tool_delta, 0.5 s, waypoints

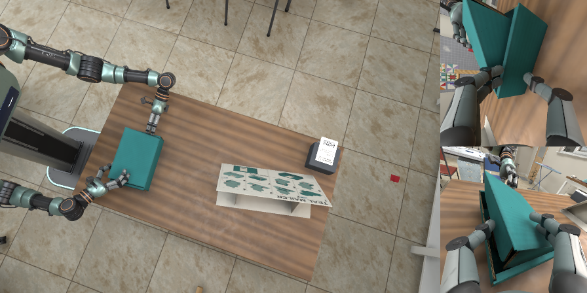R -435 1214 207, 62 30 72, 78 -30 -55, 63, tips 0 -40 146, 12 34 146, -12 47 146. L -318 1260 396, -36 51 -78, -6 82 56, 34, tips 0 26 145, 12 -25 147, -12 -27 147. Base. Camera 1327, 0 97 24, 100 1 0

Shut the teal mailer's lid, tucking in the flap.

R502464517510495500501t500498500i500507500m500495500 L500508504498501498485t500500500i500500500m500528490 B500500500
